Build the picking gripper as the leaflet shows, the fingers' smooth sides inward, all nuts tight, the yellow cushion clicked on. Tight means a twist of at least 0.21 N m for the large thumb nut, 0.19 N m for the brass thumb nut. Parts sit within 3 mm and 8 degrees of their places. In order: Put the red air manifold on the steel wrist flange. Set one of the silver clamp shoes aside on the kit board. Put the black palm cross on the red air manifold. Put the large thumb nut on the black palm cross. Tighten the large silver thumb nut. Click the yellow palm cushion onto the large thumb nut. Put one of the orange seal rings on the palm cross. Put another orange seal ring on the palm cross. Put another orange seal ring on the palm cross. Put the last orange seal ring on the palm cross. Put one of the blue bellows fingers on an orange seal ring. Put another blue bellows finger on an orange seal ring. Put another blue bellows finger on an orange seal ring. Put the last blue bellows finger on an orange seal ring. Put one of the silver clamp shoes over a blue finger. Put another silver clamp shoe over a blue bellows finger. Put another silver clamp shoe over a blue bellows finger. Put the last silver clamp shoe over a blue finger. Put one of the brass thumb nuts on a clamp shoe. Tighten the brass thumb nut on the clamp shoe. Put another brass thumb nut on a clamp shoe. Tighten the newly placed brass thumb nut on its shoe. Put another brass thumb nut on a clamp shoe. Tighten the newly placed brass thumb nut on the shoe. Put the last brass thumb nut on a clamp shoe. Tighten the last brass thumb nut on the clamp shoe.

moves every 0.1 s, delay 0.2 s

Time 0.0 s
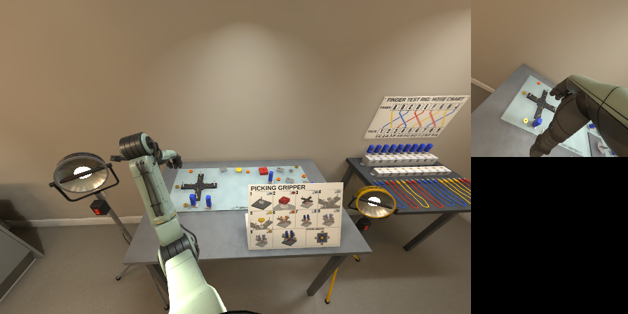C536 R426625384500600500507500600115t519487648i527625649m505626650r484626645e457634308

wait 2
Ri501500500m501500500r500488501
Ri502500500m502500500r500451492
Ri503500500m502500500r502430465
Rm502500500r503442438
Rr503474446
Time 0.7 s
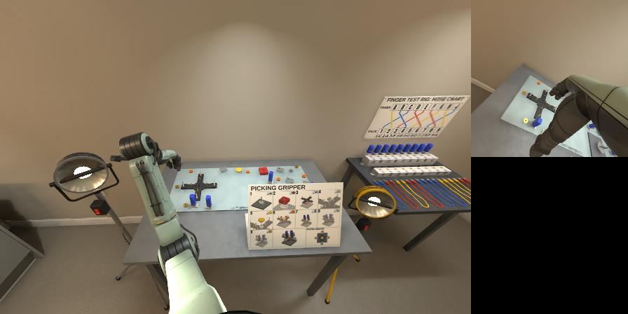C536 R426625384500600500507500600115t519487648i529625649m507626650r483590642e457634308

hold
Rr500500492
hold
B503500500
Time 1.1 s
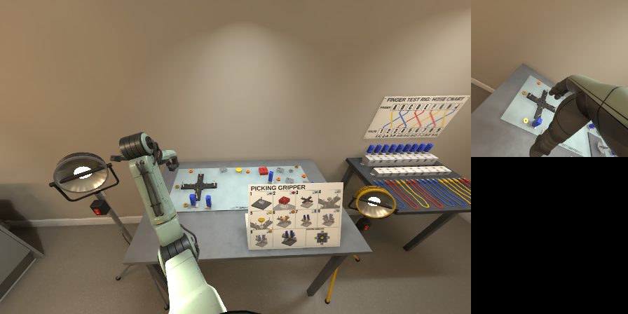C536 R426625384500600500507500600115t519487647i530625649m508626650r486548581e457634308

B509500500
B519500500
B528500500
B536500500
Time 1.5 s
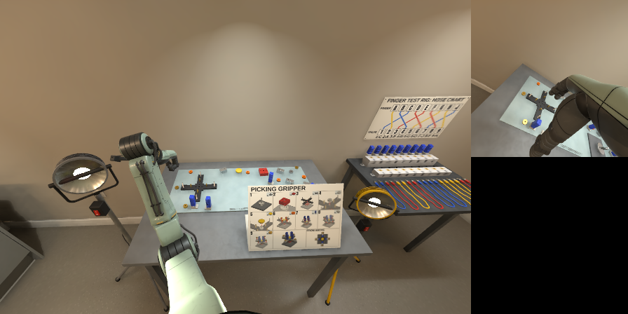C536 R426624384500600500507500600115t519487647i530625649m508626650r486548580e457634308

B544500501
B550500501
B554500501
B558500500
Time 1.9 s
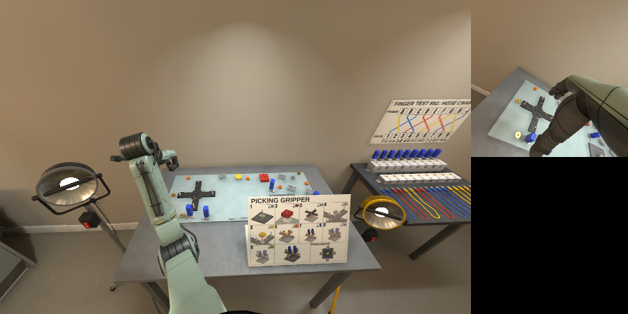C536 R426624384500600500507500600115t519487647i530625649m508626650r486548580e457634306

B560500500
B560500500
B559500501
B557500501
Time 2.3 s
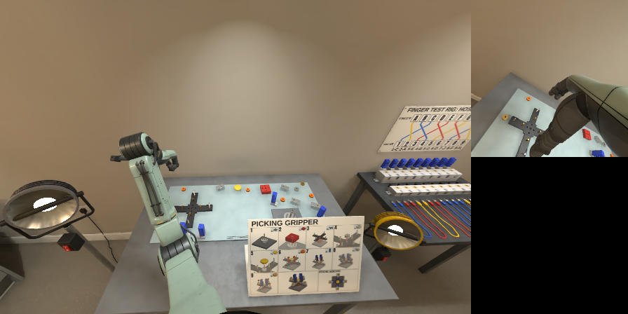C536 R426625384500600500507500600115t519487647i530625649m508626650r486548580e457634305

B553500501
B547500500
B540500500
B532500500
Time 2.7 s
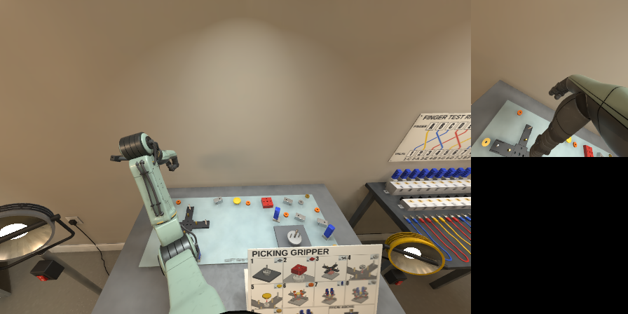C536 R426625384500600500507500600115t519487647i530625649m508626650r486548580e457634305

B523500500
B514500500
hold
hold
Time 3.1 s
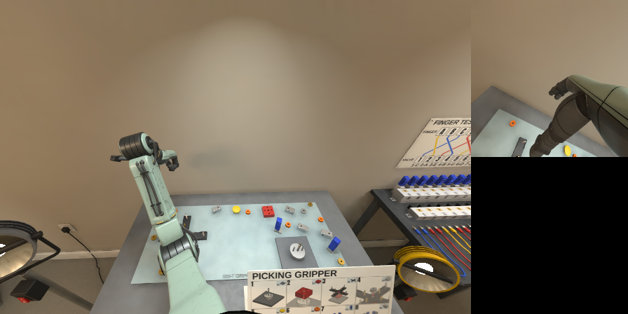C536 R426625384500600500507500600115t519487647i530625649m508626650r486548580e457634307

B500500500
R500498500
R500496501e500495500
R500492501e500491500
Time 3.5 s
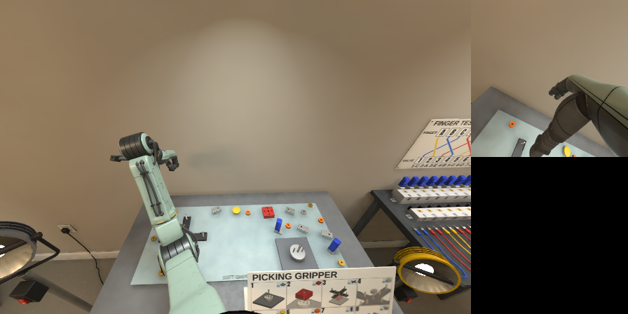C536 R426624384500600500507500600115t519487647i530625649m508626650r486548580e457634309

R500486499e500487500
R501482499e500483500
R501479500e500479501
R500476501e499477502
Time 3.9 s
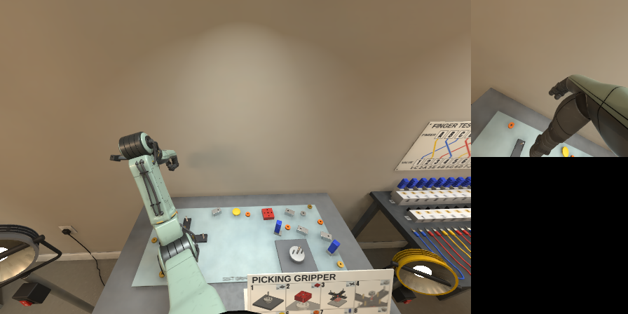C536 R425624384500600500507500600115t519487647i530625649m508626650r486548580e457635308

R500476500e499477502
R500478499e499479501
R500481499e500481500
R500481500e500481500
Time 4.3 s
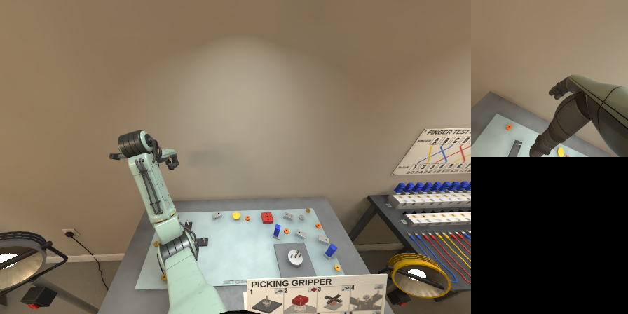C536 R426623384500600500507500600115t519487647i530625649m508626650r486548580e457634309

R500482501e501481500
R500481500e500480500
R500481500e500481500
R500481500e500481500
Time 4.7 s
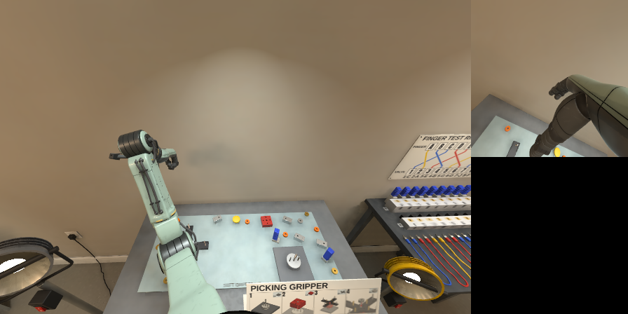C536 R426623384500600500507500600115t519487647i530625649m508626650r486548580e456634309

R500482500e501481500
R500480500e500480500
R500480500e500480500
R500480500e500480500
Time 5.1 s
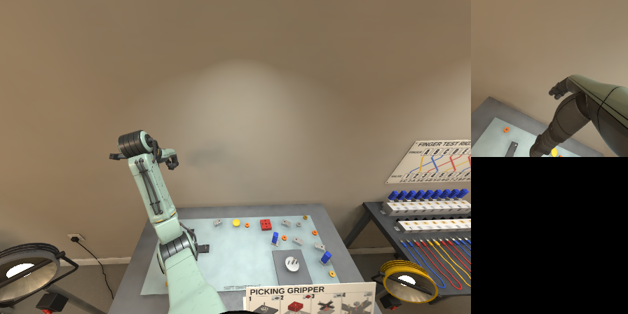C536 R425623384500600500507500600115t519487647i530625649m508626650r486548580e457634309

R501480499e500480500
R501480500e500480500
R500480500e500480500
R500481500e500480500
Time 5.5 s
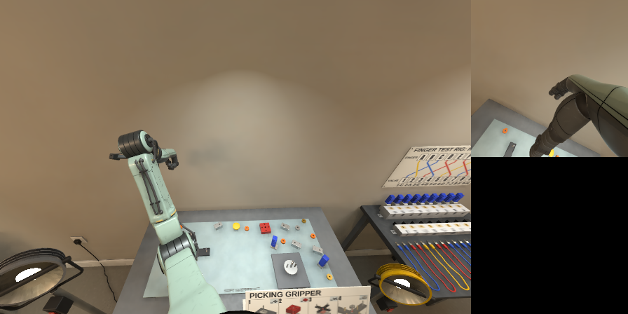C536 R426623384500600500507500600115t519487647i530625649m508626650r486548580e456634309

R500481500e500480500
R500479500e500479500
R500478500e500478500
R500478500e500478500
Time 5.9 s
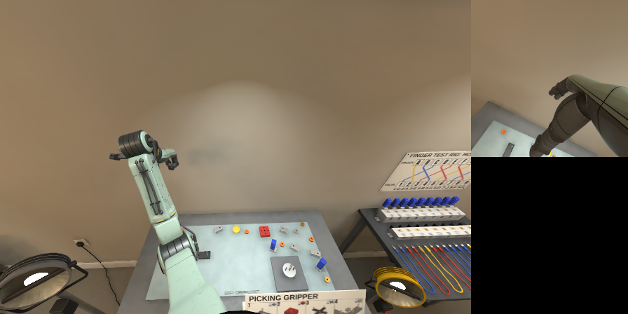C536 R426623384500600500507500600115t519487647i530625649m508626650r486548580e457634309

R500479500e500479500
R500479500e500479500
R500479500e500479500
R500481500e501481499
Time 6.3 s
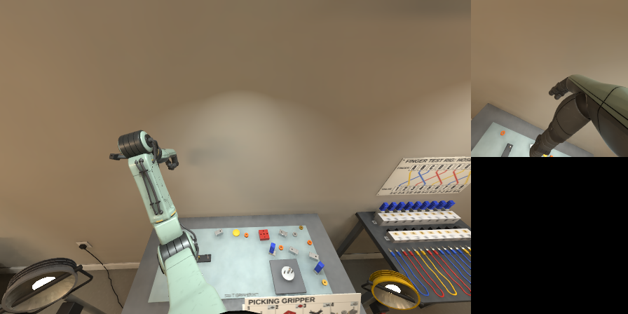C536 R425623384500600500507500600115t519487647i530625649m508626650r486548580e457634309

R501486499e502483498
R501490499e502488498
R500494500
hold
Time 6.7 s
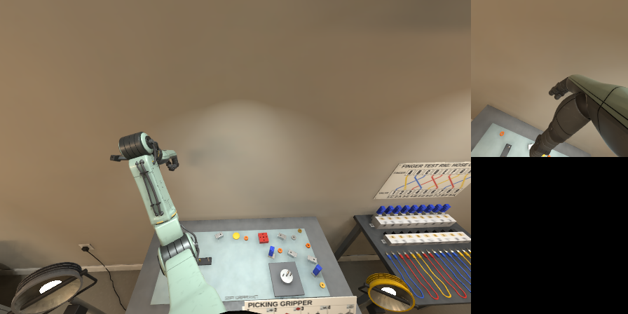C536 R426625384500600500507500600115t519487647i530625649m508626650r486548580e457635308

hold
hold
hold
R507499505t500501501i500496501m500499500
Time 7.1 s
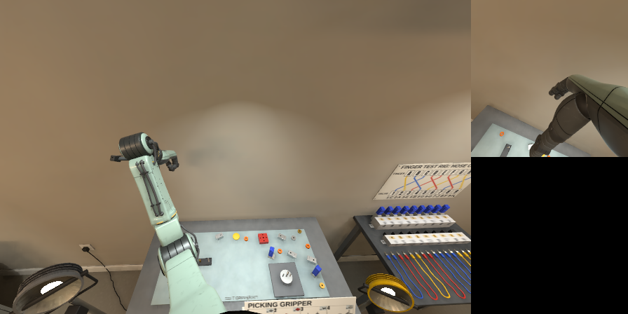C536 R425625384500600500507500600115t519487647i530625649m508626650r486548580e457634308

R514501511500499499500t500505501i500493501m500495500
R523509516500498498500t500508501i500490500m500492500
R530519520500498497500t500510501i500490500m500490500
R535528520500498497500t500510501i500490500m500490500
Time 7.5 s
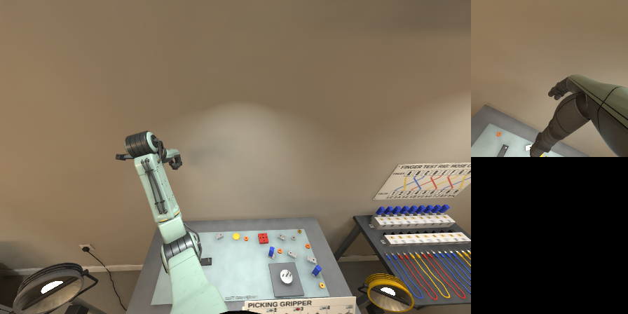C536 R430625387501600500506500600112t519489648i530619650m508622650r486548580e459634310

R538532518500498497500i500495500m500489500
R539533515500498497500t500504499i500496500m500495500
R540534512501498497500t500503498i500496500m500495500
R541534509501498497500i501500500m500499500
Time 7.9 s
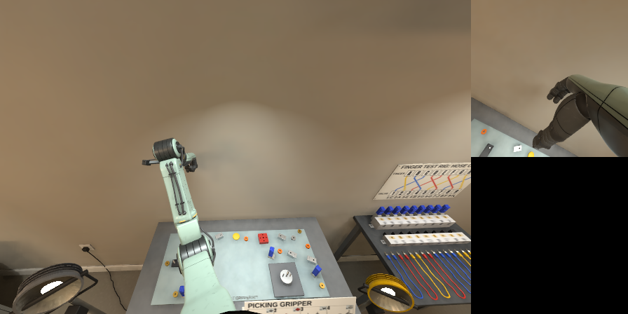C536 R445638396506600499503501600088t519502650i530608650m508609650r486548580e469639309

R542534507501498497500t500505500i500496500m500494500r500500498
R543534505500498497500t499500500i500499500m500499500r500500499
R543534503500498497500t500502500m500499500
R543533501t500509500i500497500m500496500r500500499
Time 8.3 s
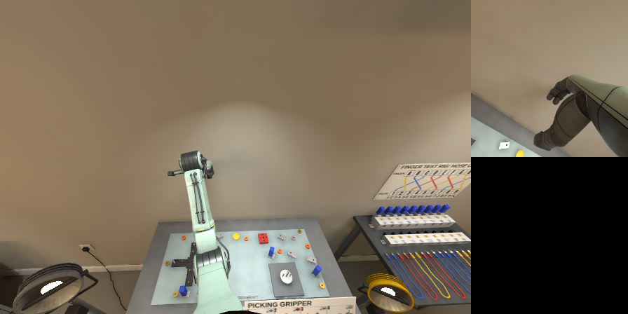C536 R464653400511599500499500600080t520506649i531605650m508605650r486548579e480647305

R543533499501499498500t501500500i500501500m500499500r500500501
R544532498501499498500t500499500i500501500m500501500
R544532496500498498500
R544532495500498498500
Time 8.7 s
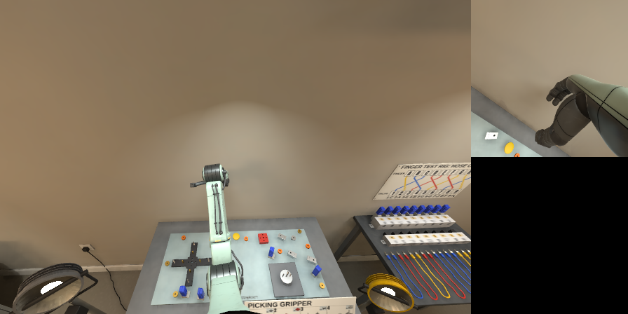C536 R483668400514599500497500600075t520509649i531604650m508603650r487548579e490654298

R544532494501499498500
R543531492501499498500
R543531491500499498500
R543532491500499498500
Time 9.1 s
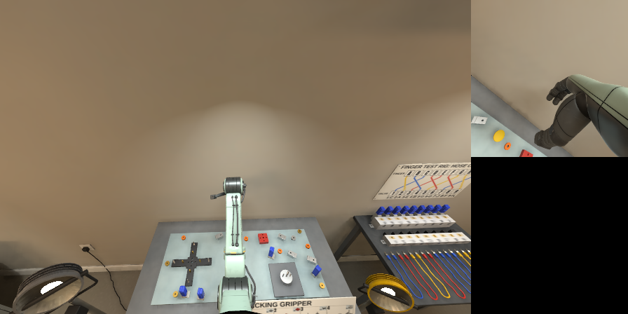C536 R503682398516599501494500600078t519508649i531605650m508605650r486548580e499660290

R543533490
R542534489501500498500
R540535489
R537538489500499499500
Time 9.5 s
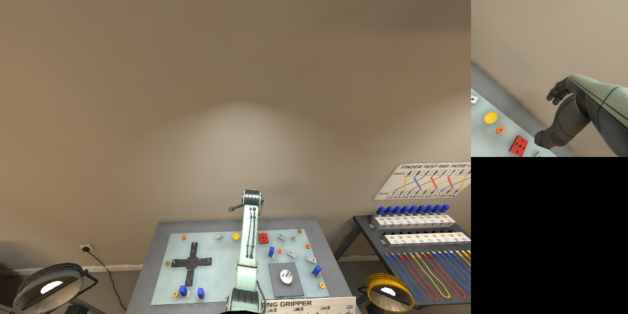C536 R522696393518598501493500600078t519507649i531605650m508605650r486548580e505663282

R534540490500499499500
R528545491
R521549493501500499500
R512552495
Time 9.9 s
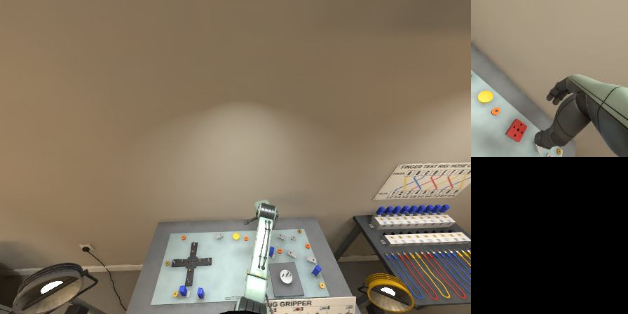C536 R538714389520598501492500600078t519507649i531605650m508605650r486548580e510665277

R505552498
R501548500
R499542500
R499533500
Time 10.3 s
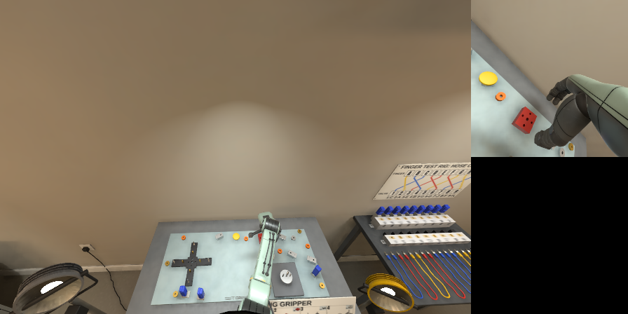C536 R543736387520598501492500600078t519507649i531605650m508605650r486548580e511666276

R499523500
R499510501
hold
hold
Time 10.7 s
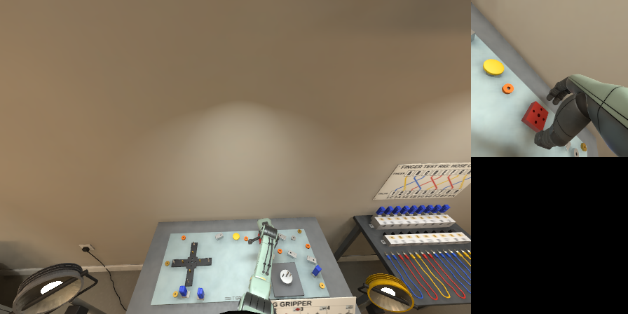C536 R543749387520598502492500600078t519507649i531605650m508605650r486548580e512664279

R499500500
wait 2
R500507501
R499515502500500499500
R499520502
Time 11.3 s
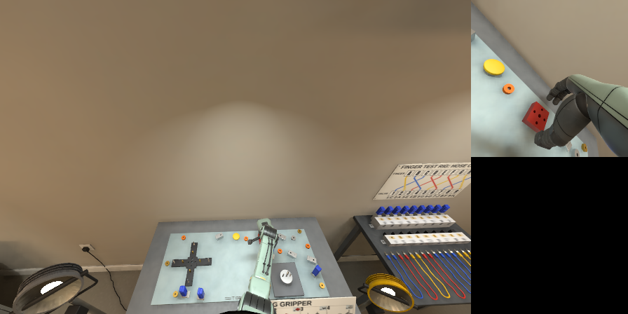C536 R542749387520598502492500600078t519507649i531605650m508605650r486548580e512664279

R500521501
R500517500
R500511499500500500500
R500505499
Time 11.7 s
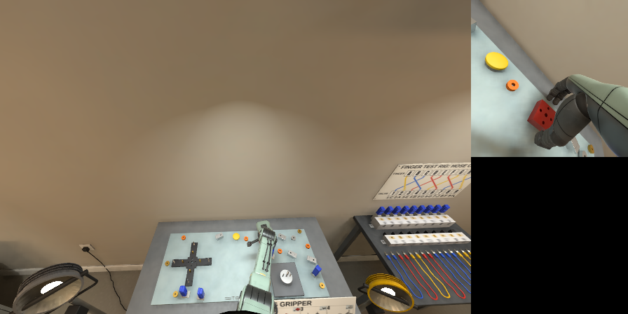C536 R542757388521598502492500600078t519507649i531605650m508605650r486548580e514662284

hold
hold
hold
R500501500
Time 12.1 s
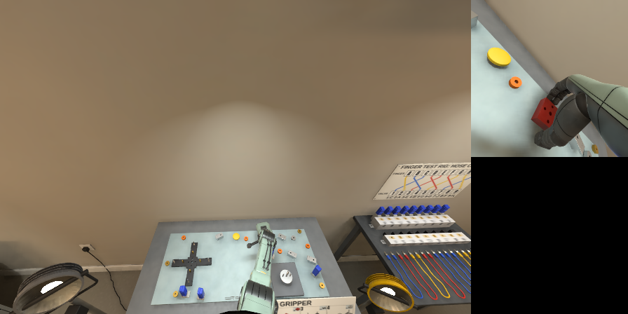C536 R542760388521598502492499600078t519507649i530605650m508605650r486548580e514661286

R500500500
Ri501500500
R500500500
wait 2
R500500500t500503500i500497500m500497500
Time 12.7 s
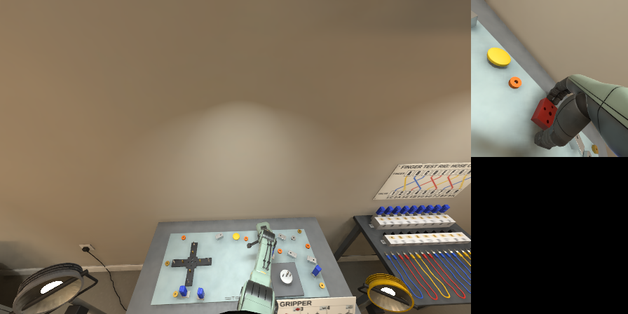C536 R542760388521598502492500600078t519507649i531605650m508605650r486548580e514661286

Rt500504500i500495500m500495500
Rt500504500m500495500
Rt500504500i500495500m500495500
Rt500504500i500495500m500495500
Ri500495500m500495500
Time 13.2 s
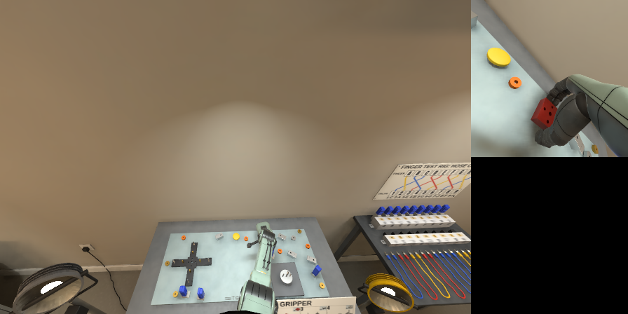C536 R542760388521598502492500600070t520511649i531601650m508600650r486548580e514661286

Rt500504500i500495500m500495500
Rt500504500i500495500m500495500
Rt500504500i500495500m500495500
Rt500504500i500495500m501500500
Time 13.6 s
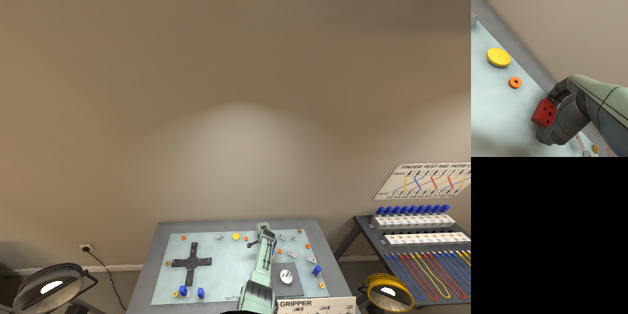C536 R542760388521598502492500600060t520516649i531595650m508594650r486548580e514661286

Rt500504500i500495500m500501500
Rt500499500i500495500
Rt500504499i500498499m500497499r500500499
Rt500512498i499495499m500493498r500500497
Rt501520497i499492499m500490498r500500496
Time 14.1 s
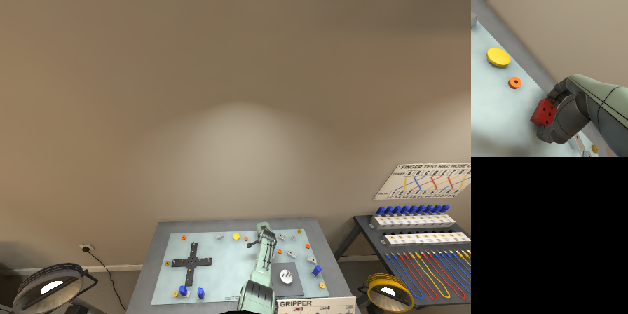C536 R542760388521598502492500600054t520518649i531591650m508593650r486548580e514661286

Ri499491499r500500496
Rt501519497i499489499m500490498r500500496
R501495500r500500497
R501487499r500501497
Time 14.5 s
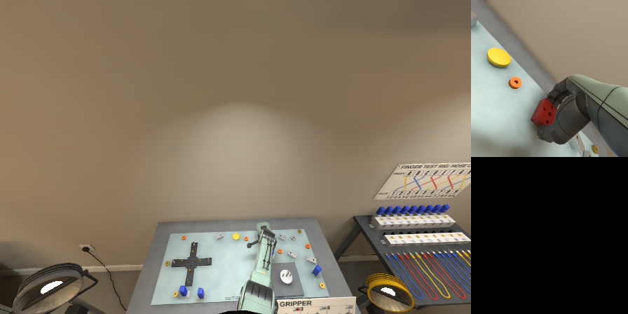C536 R542760388521598502492500600051t520521648i531591650m508590650r487548576e514661286

R501476499500501500500i499490498r500501497
R501466497500503500500
R502459494500506500500r500501497
R504458489499510500500
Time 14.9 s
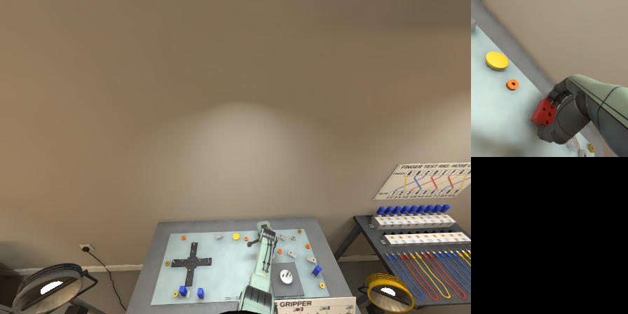C536 R543754387521598502492500600051t520520649i531590650m508590650r486549572e513663281

R507461486499513500500
R508469483500516500500t502520497r500501498
R509477481500518500500
R509483481499518500500
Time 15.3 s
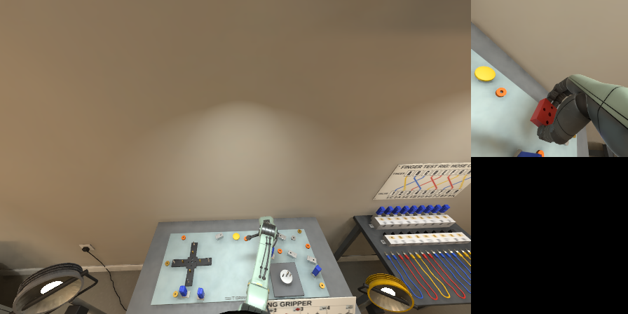C536 R544737383521598499506500600050t520520649i531590650m508590650r486550569e510667272

R509487481499518499500
R509490481499519499500
R509492481499518500500
R509494481500518500500
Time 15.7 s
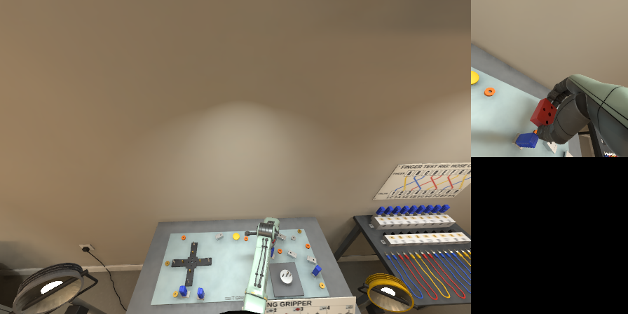C536 R548729374520598494533500595050t520520649i531590650m509590650r486551567e507669265

R509495481500518499500
R508496480499518499500
R509497480499518500500
R509498481499518500500
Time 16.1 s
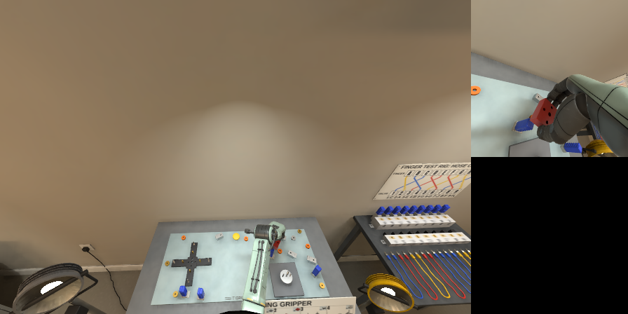C536 R552726365517598489557500582051t520520649i531590650m509590650r486551567e505670261

R509498481499518500500
R509499481499518499500
R509500480499518499500
R509500480499518500500
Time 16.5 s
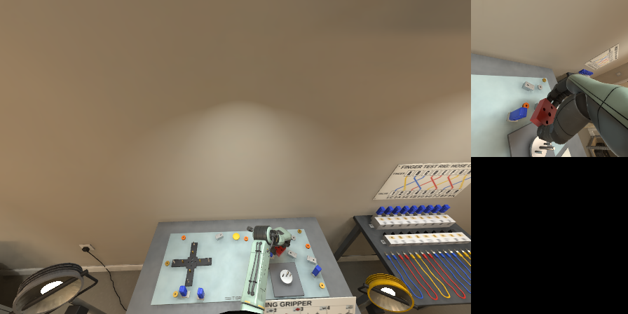C536 R556725356513598484577500563051t520520649i531590650m509590650r486551567e505670260

R509501480499518500500
R509501480500518500500
R509502480500518500500
R509503480499518500500
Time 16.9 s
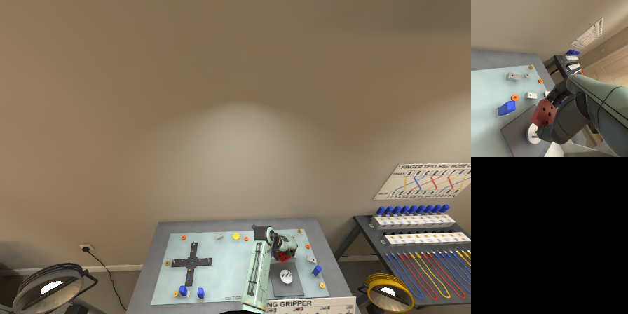C536 R559725347508598481592500540051t520520649i531590650m509590650r486551567e505670260

R509505482499516500500
R508507484499515499500
R506510487499512500500
R504514492500507500500
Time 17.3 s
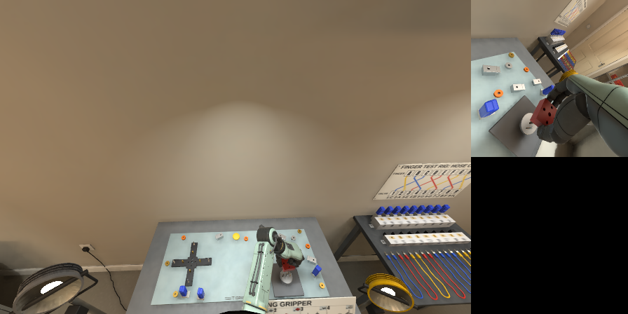C536 R563727339502598480599500514051t520520649i531590650m509590650r486551567e506670260

R502513497
R500507499
hold
hold
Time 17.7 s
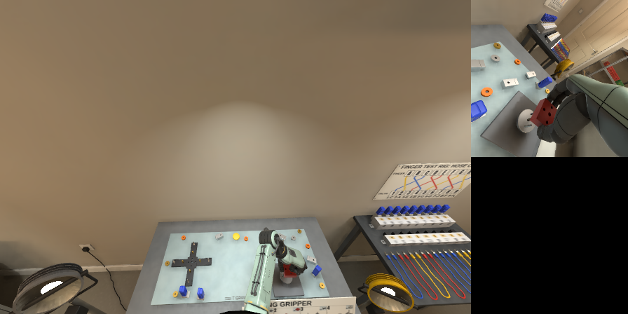C536 R565733335500598479600500502051t520520649i531590650m509590650r486551567e506670260

hold
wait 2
R501500501499499500500
R501501501499498500500
R500503501
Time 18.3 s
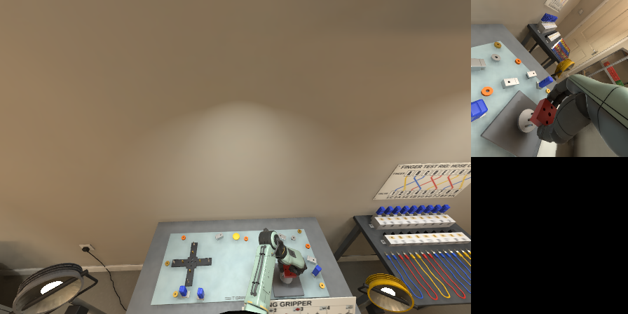C536 R565733335500598479600500502051t520520649i531590650m509590650r486551567e506670260

R500505500
R500505500
R500504500
R500504500
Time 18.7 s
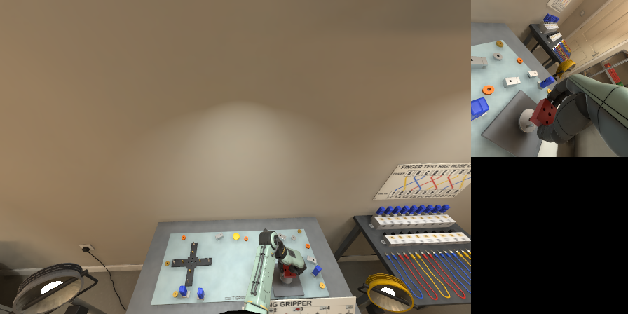C536 R565735335501598478600500504051t520520649i531590650m509590650r486551567e506670261

R500505500
R500505500
R500505500
R500504500
